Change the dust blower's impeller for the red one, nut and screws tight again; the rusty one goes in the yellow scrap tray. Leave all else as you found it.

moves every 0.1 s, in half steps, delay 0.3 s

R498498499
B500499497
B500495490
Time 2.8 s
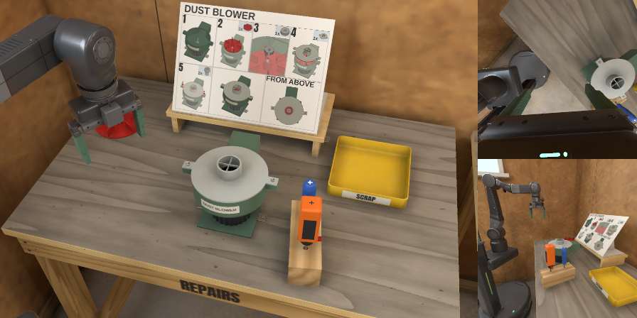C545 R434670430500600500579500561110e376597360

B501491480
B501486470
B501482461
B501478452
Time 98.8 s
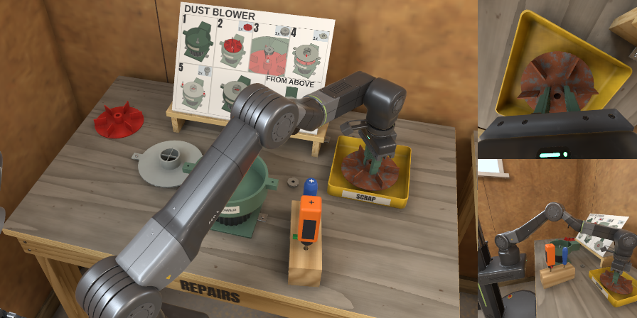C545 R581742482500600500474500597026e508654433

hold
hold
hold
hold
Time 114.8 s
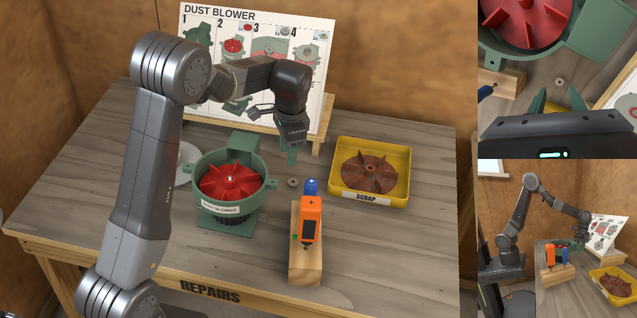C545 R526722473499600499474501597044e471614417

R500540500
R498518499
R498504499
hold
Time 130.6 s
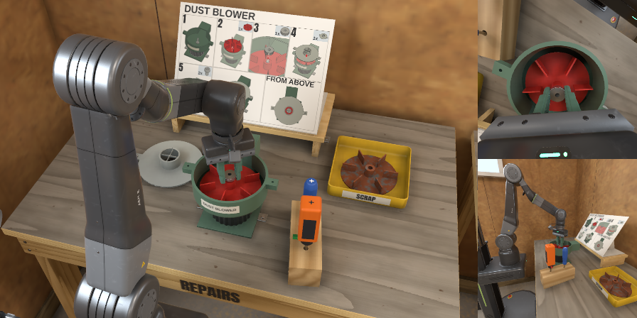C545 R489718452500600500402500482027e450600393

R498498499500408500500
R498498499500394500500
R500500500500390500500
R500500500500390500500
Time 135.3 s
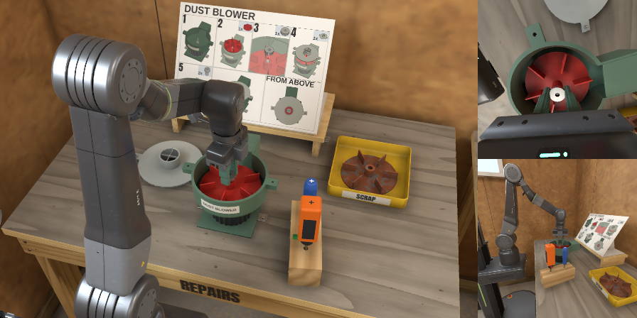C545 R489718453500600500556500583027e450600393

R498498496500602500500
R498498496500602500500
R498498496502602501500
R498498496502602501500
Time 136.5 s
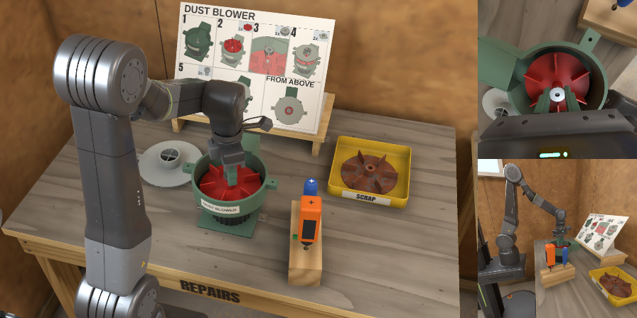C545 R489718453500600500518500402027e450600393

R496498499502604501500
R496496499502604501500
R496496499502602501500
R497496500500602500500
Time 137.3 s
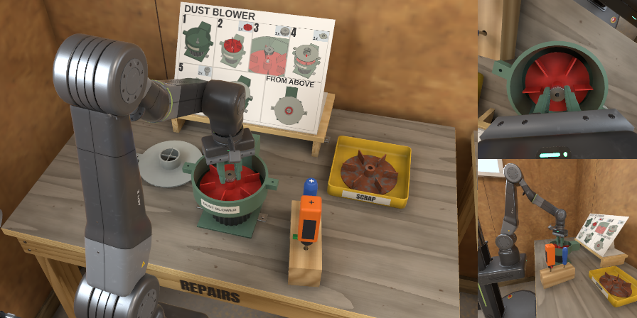C545 R489718452500600499402500482027e450600393

R498500499500408500500
R500500500500394500500
R500500500500390500500
R498500499500390500500
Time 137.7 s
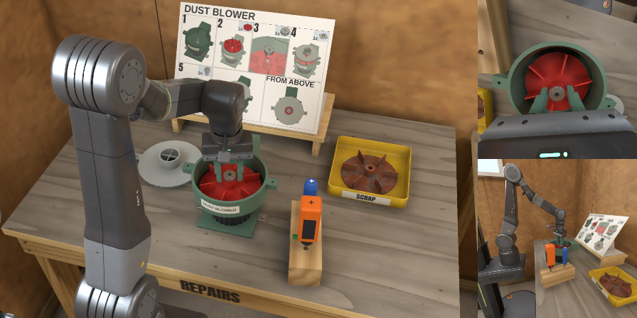C545 R489717452500600500401500487038e450600393

R498498499500392500500
R498498499500392500500
R500500500500390500500
R501500498500390500500
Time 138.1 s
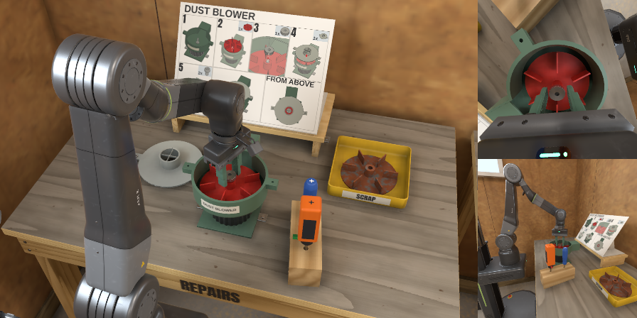C545 R489718453500600500443500418038e450600393

R500498497500392500500
R498498499500392500500
R498500499500392500500
R498500499500392500500
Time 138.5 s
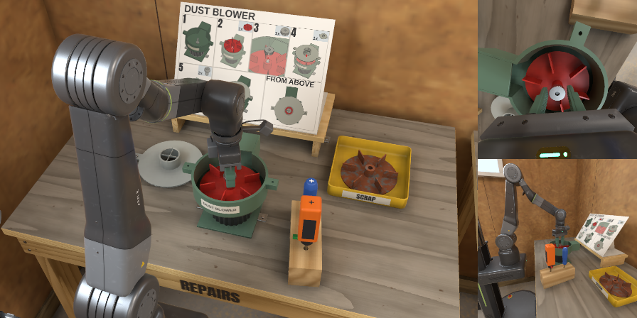C545 R489718453500600500523500403038e450600393

R498498499500390500500
R500498500500390500500
R500500500501392498500
R500500500501392498500
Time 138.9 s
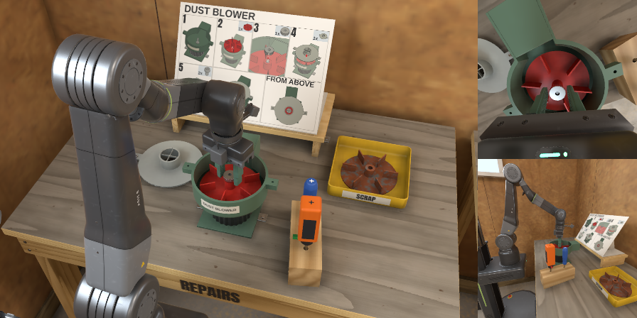C545 R489718452500600500587500451038e450600393

R500498497500390500500
R500498497500390500500
R498500499501392498500
R498500499501392498500
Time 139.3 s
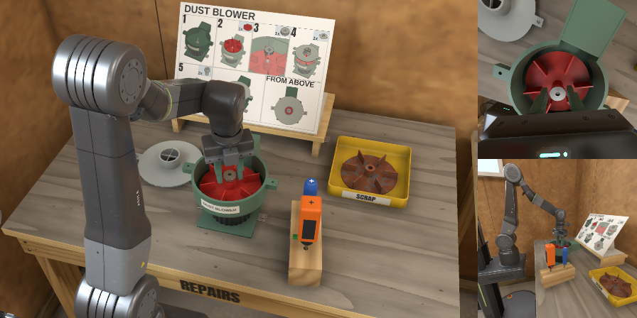C545 R489717453500600501595500532038e450600393

R498498499498392499500
R500498500498392499500
R500500500500390500500
R498500499500390500500
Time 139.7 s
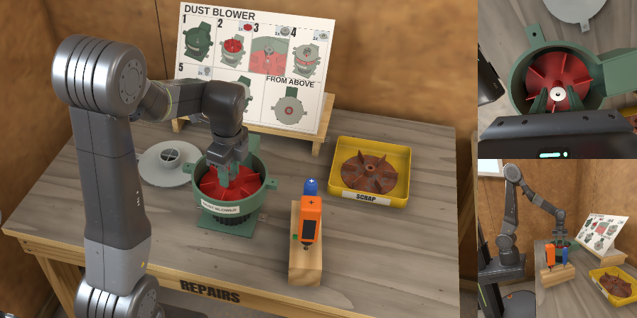C545 R489718452500600501540500592038e450600393

R498498499500400500500
R498498499500438500500
R501500498502478501500
hold
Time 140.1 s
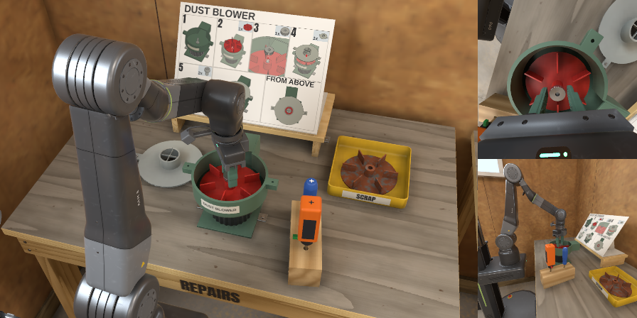C545 R489717453500600500459500591038e450600393

R498500499500500500462
R498498499
hold
hold
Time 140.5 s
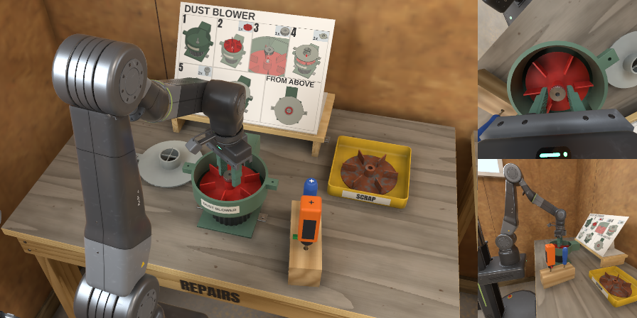C545 R489718452499600500435499576038e450600393

hold
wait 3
R500500500500544500500
R500500500500588500500
R500500500500602500500
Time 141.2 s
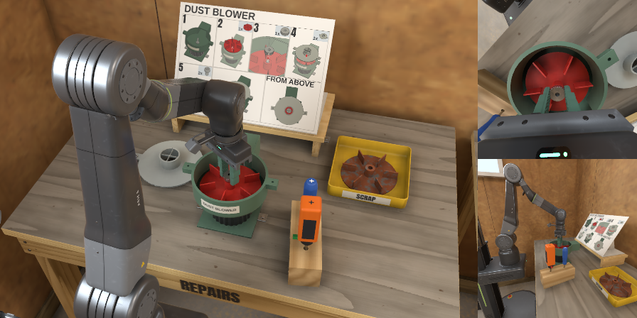C545 R489717452500600500435500576027e450600393

R501500498500602500500
R500498497500602500500
R500498497500602500500
R500498497500602500500
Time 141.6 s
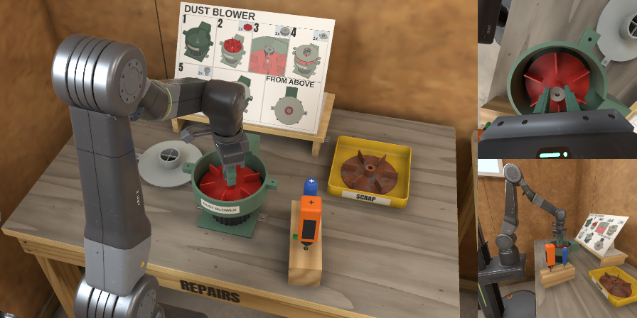C545 R489717453500600500482500598027e450600393

R500498497500602500500
R500498497500604500500
R500498497500604500500
R498498496500602500500
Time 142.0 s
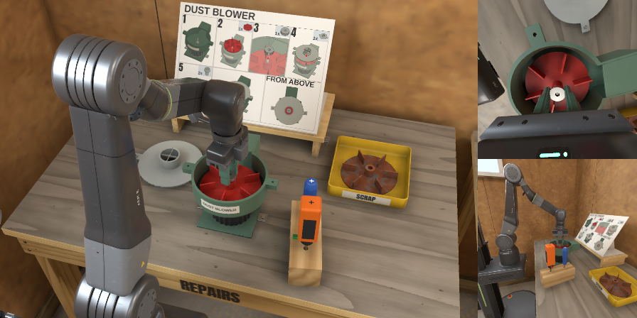C545 R489717453500600500557500583027e450600393

R498498496500602500500
R498498496500602500500
R498498496500602500500
R498498496500602500500
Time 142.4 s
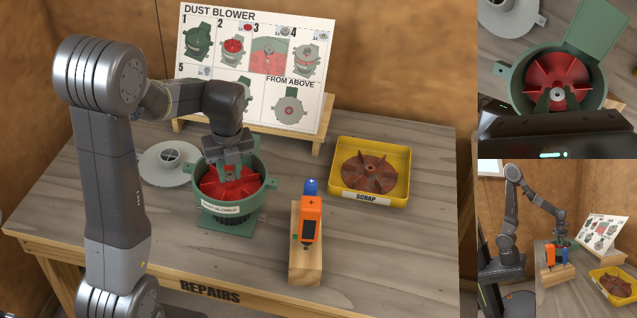C545 R489718453500600500598500518027e450600393

R498498496502602501500
R498498496502604501500
R495498496502604501500
R495498496502602501500
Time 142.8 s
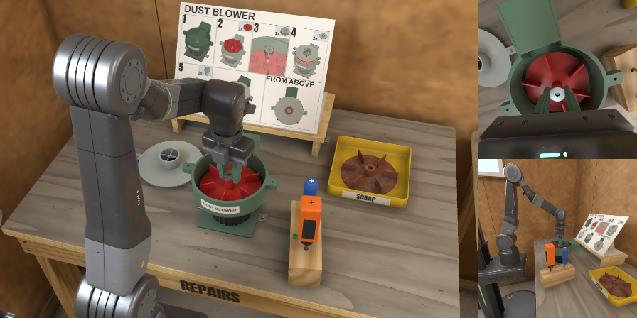C545 R489718453500600500582500443027e450600393

R495498496502602501500
R497498497502602501500
R497498497502602501500
R497498497502602501500
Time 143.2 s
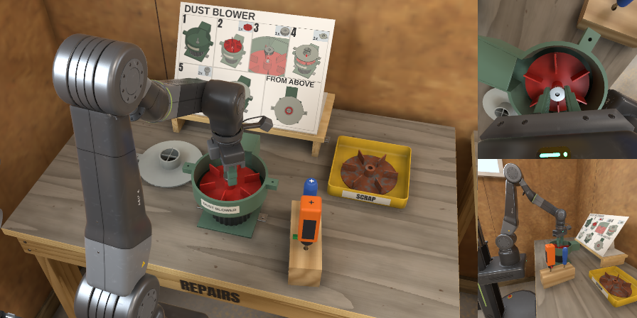C545 R489718453501600500518500402027e450600393

R496498499502602501500
R496498499502602501500
R496498499502604501500
R497498500500604500500
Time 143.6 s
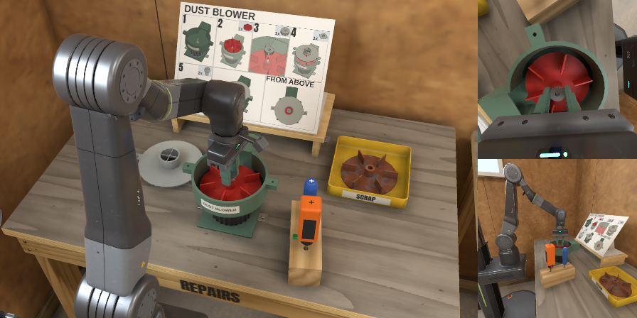C545 R489718452500600500443500418027e450600393

R497498500500594500511
R497498500502550501500
R497498500500498500500
R497498500500446500500
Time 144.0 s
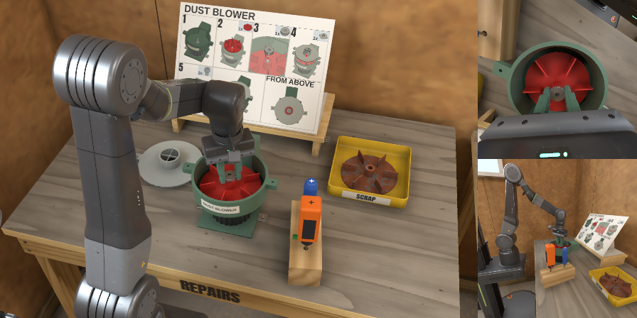C545 R489718452500600500402500482027e450600393

R498498499500410500500
R501498498500394500500
R500498497500390500500
R498500499500392500500
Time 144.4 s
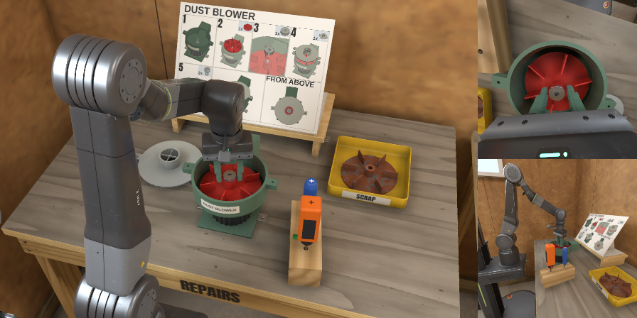C545 R489718453500600500401500486038e450600393

R498500499500392500500
R500500500500390500500
R500498500500390500500
R498498499500392500500
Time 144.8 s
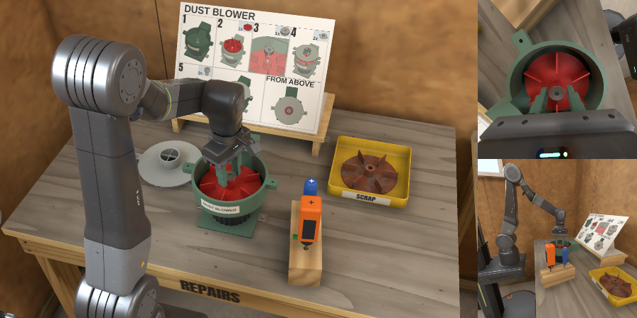C545 R489717452500600500442500418038e450600393

R498500499500392500500
R500500497500392500500
R500500497500390500500
R498498499500390500500
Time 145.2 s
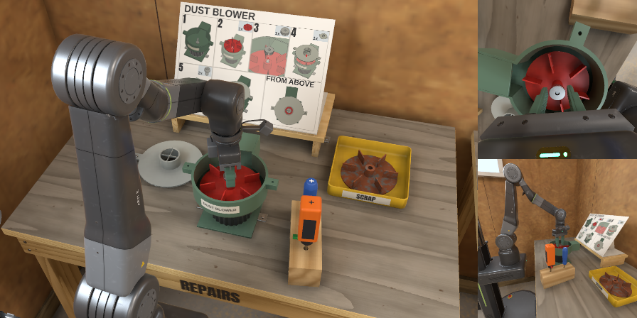C545 R489717453500600500522500402038e450600393

R500498500500392500500
R500498500500392500500
R498500499500392500500
R498500499501390498500
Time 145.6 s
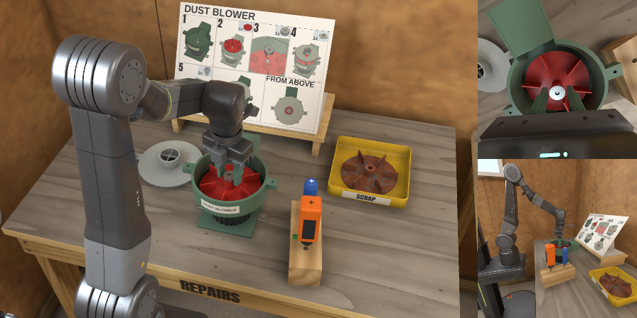C545 R489717452500600500587500451038e450600393

R500500500501390498500
R501498498498392499500
R500498497498392499500
R498500499500392500500
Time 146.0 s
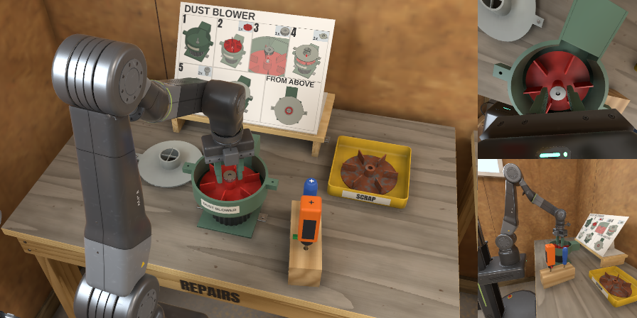C545 R489718453500600501595500532038e450600393

R498500499500390500500
R500498500500390500500
R498498499500392500500
R498500499500392500500
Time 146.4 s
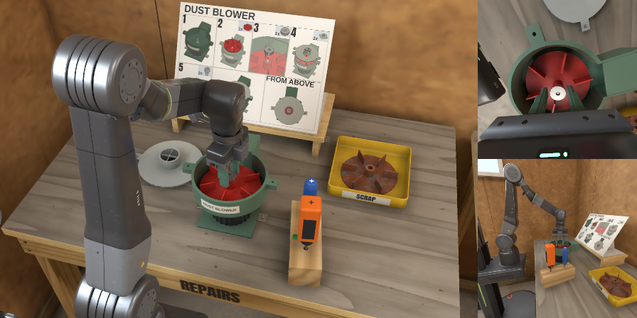C545 R489717452500600500540500591038e450600393

R498500499503398500500
R500500500502438501500
R501498498500480500500
hold
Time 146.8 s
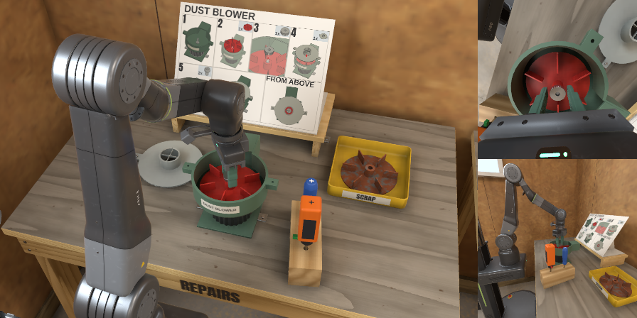C545 R489717452500600499459500591038e450600393

R498498499500500500462
hold
R498500499
hold
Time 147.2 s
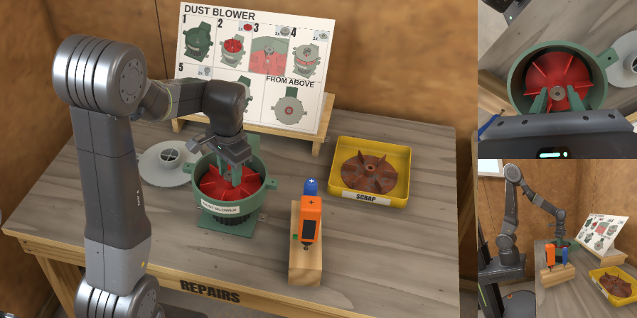C545 R489717452500600500435500576038e450600393

hold
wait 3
R498500499500546500500
R498500499500590500500
R498500499500604500500
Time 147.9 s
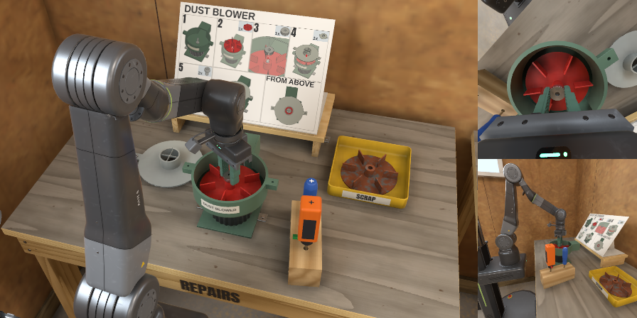C545 R489717453500600500435500576027e450600393

R498500499500606500500
R500500497500608500500
R500500497500608500500
R500500497500606500500
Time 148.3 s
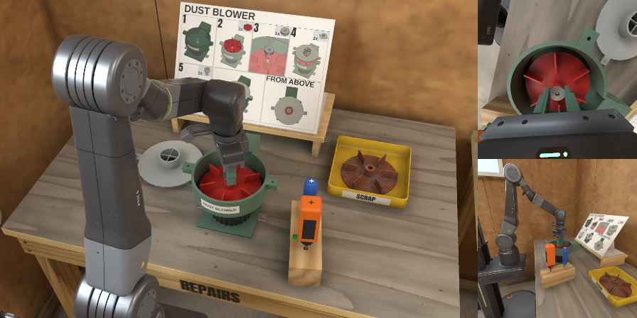C545 R489717453500600500484500599027e450600393

R500500497500606500500
R500500497500608500500
R500500497500608500500
R498500496500606500500
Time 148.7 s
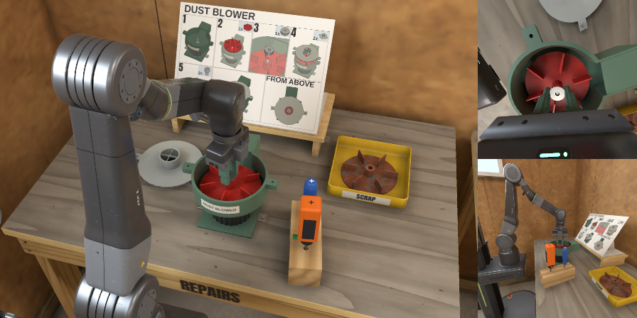C545 R489717453500600500561500579027e450600393

R498500496500606500500
R498500496500606500500
R498498496500606500500
R498498496500608500500
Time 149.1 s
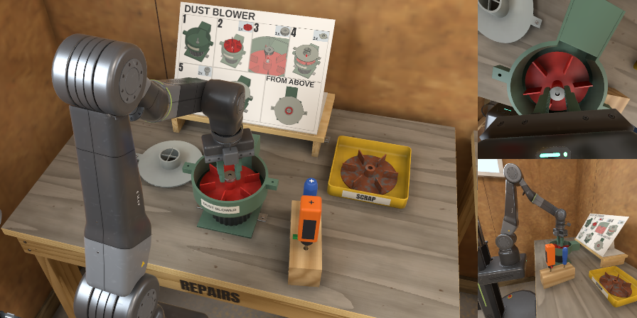C545 R489717453500600500600500509027e450600393

R498498496500604500500
R497498497502590501500
R497498497502576501500
R497498497500570500500
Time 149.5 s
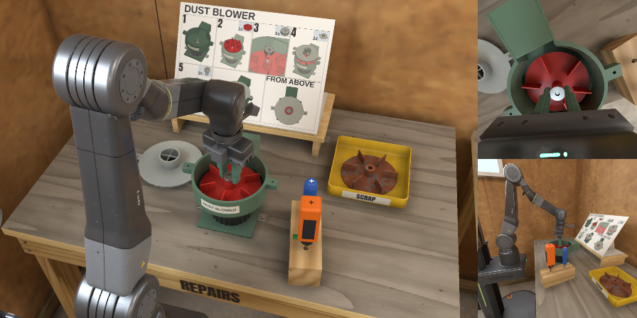C545 R489717453500600500575500434027e450600393

R497498497500570500500
R497498497502570501500
R497498497502566501500
R497498497500542500500
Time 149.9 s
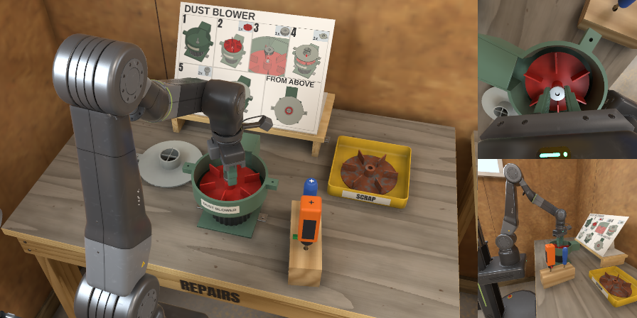C545 R489717453500600500523500403027e450600393

hold
hold
R497498497500506500513
hold
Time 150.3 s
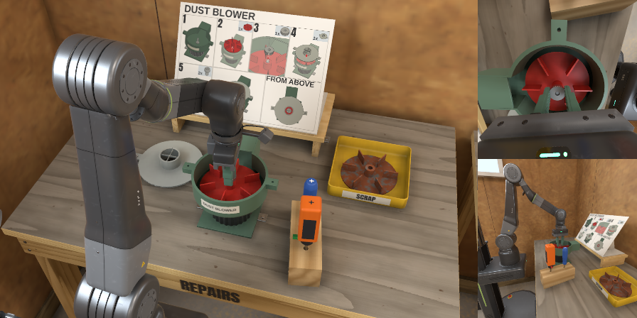C545 R489718453500600500482500402027e450600393

hold
hold
hold
hold
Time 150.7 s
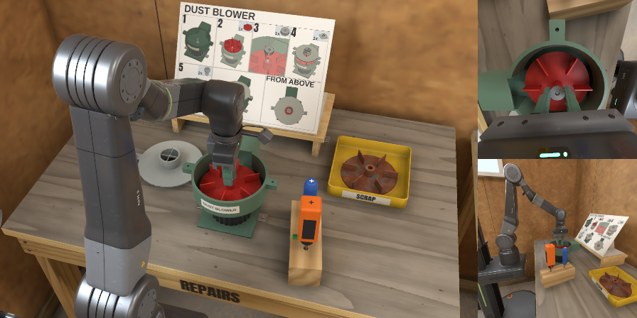C545 R489718453500600500481500402027e450600393

R500496500
R500482500500500500500
R500464500500494500500
R492448506500482500500
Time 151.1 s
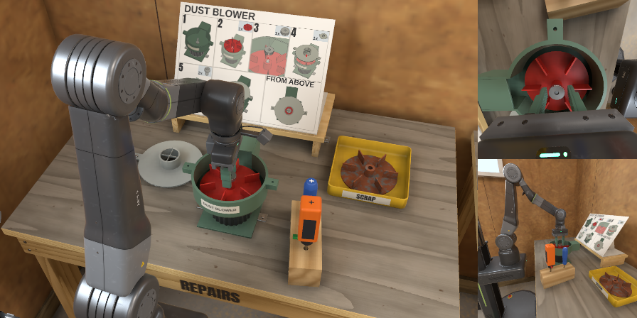C545 R489717452500600500479500402040e450600393

R482444516500470500540
R467456530500464500500
R458474541500464500500
R452490548500462500500
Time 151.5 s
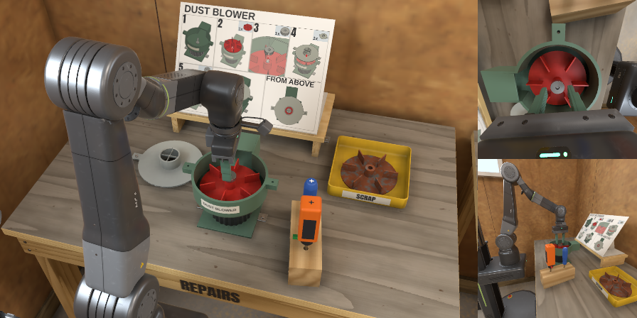C545 R488710453500600500485500401040e448599389

R448502550500462500500
R448508550502464501500
R451508550502464501500
R449508549500462500500
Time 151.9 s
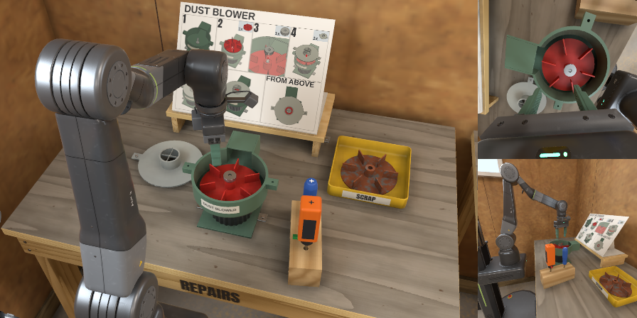C545 R480704462501600500513500401075e445599390

R449508549500462500500
R449510549502462501500
R450516547500462503500
R453522547500464500500
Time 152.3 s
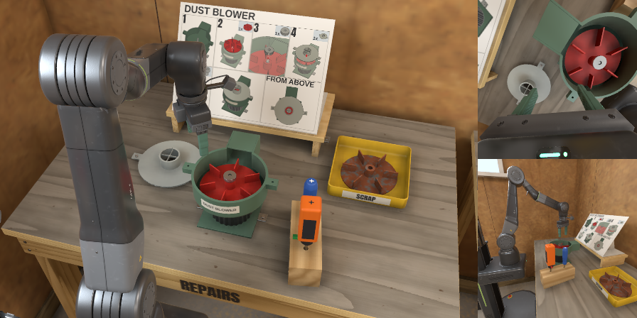C545 R469706473501600500541500409080e443601397

R454528545500464500500
R457536539502462501500
R462544536502462501500
R469552528500464500500
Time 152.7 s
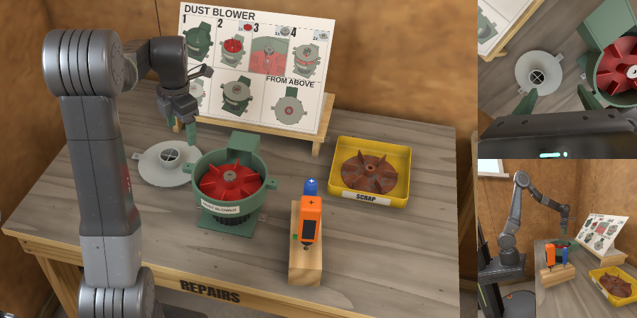C545 R458709484500600500565499424080e440604407

R475560524500464500500
R483562517502464501500
R490560509502466501500
R495546503502474501500
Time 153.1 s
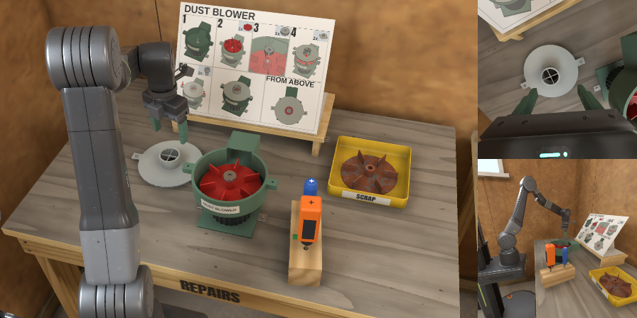C545 R449719493500600499584499446080e437609417

R498530499500482500500
R500514497
R500504497
hold
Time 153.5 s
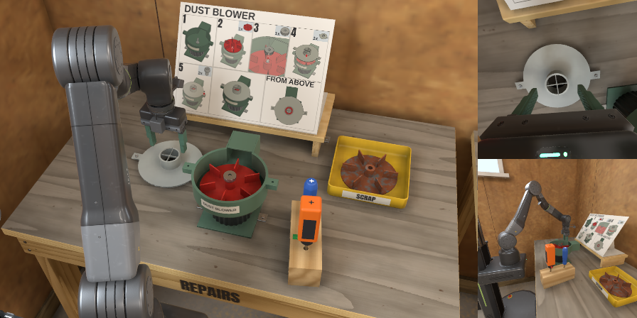C545 R446732496500600500595500469080e435614426

hold
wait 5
R501498498
hold
hold
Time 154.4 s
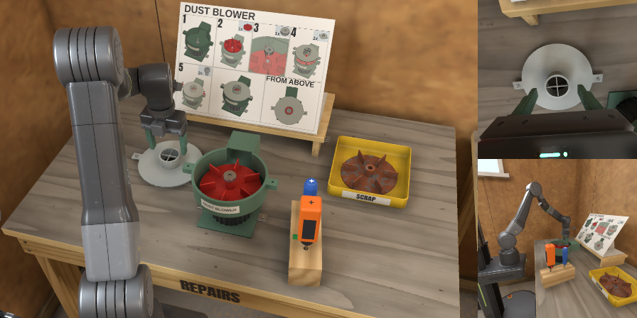C545 R446734496500600499596500472080e435615427

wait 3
R500514497503498500500
R500528497
R500534497
R501534498
R501532498
R500526497
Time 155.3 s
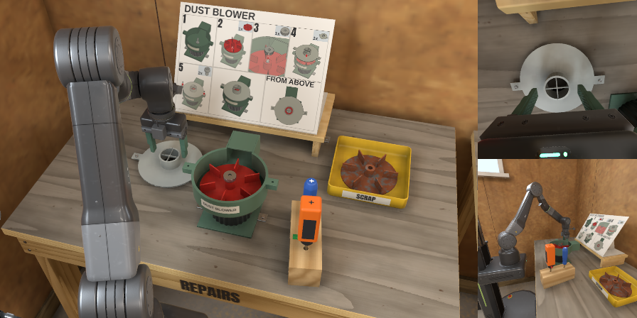C545 R446737496500600501596500473080e435616428

R500516497
hold
hold
R501496498500500500460
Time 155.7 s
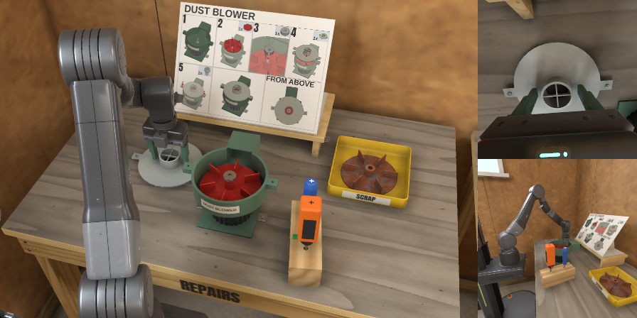C545 R446745496500600501596500473080e435619432

R501498498500500500460
R501498498500500500460
R500498497
hold
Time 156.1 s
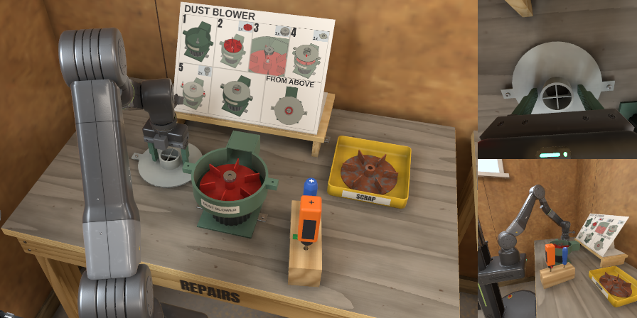C545 R446745496500600500596500473080e435619433

R500500497500500500460
R501500498500500500490
R501500498500500500490
R501500498500500500490
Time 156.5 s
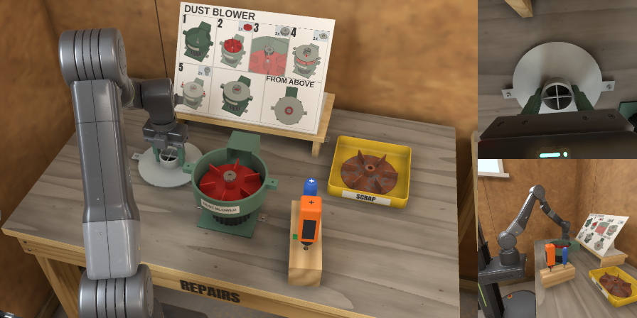C545 R446745496500600500596500473057e435619433

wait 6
R498486499
R498472499
R500458497
R501448498
R504428498
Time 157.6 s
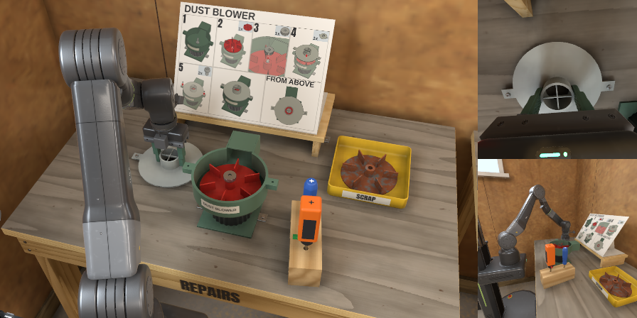C545 R446745496500600500596500473058e435619433

R507412498
R514404496
R522402495
R536406494
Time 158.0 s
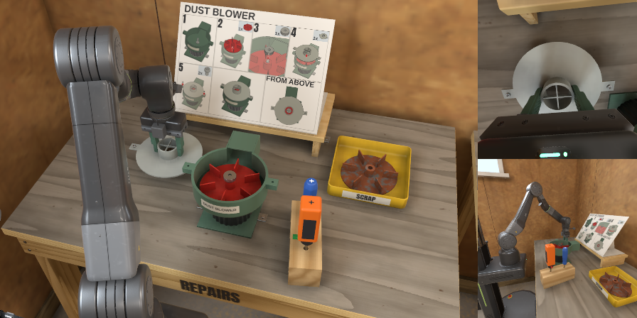C545 R447733496500600500596500473058e435614426

R553418489
R572444479
R582468470
R579484449
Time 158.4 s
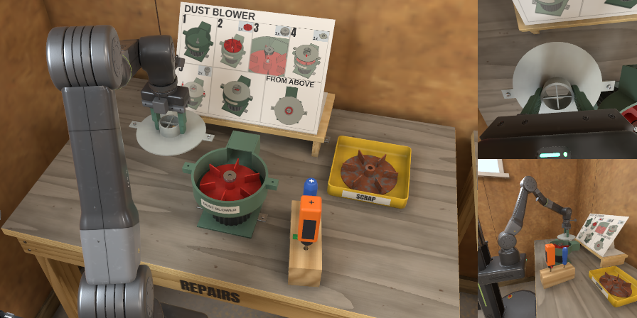C545 R452713495500600500596500473058e438608415

R569488430
R558488418
R552490413
R549492410
